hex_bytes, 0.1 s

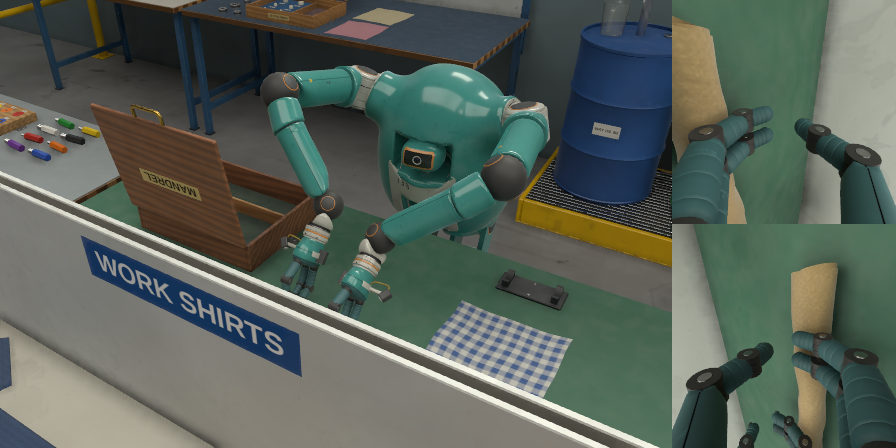R -120 941 1100, -39 73 -57, 40 69 61, 17, tips 0 -19 145, 12 15 145, -12 15 146. L -21 934 986, -47 54 -70, -31 -84 -44, 20, tips 0 19 146, 12 -19 147, -12 -18 146. Base. Camera 983, -1 56 83, 100 2 0

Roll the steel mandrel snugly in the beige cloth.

800800800800800800CE380080080080080D801800800800800800800800800800CBD800800800800800800800800800800800800
